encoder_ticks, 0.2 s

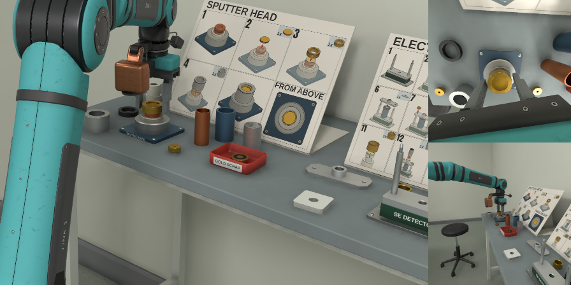R joints -37 19 83 0 78 -168, 694 471 65, 0 0 -100, 42 -91 0, 56. Camera -289 -718 600, 66 66 -37, 72 -69 5
1631,2269,2991,2048,2931,135,56

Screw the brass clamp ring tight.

1631,2269,2990,2048,2932,132,16
